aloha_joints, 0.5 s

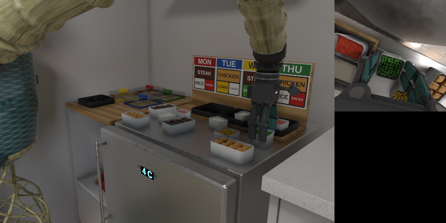R joints 128 58 35 102 -75 -66 -77, 719 -459 43, 1 0 -100, -95 -31 -1, 66. Torso joints 606. Base. Camera 76 -925 315, 53 80 -27, 83 -56 -1
[2.233, 1.019, 0.612, 1.772, -1.301, -1.150, -1.349, 0.59, 0.606, 0.000, 0.000, 0.000]

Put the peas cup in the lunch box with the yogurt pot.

[2.246, 1.019, 0.613, 1.772, -1.293, -1.162, -1.351, 0.48, 0.606, 0.000, 0.000, 0.000]
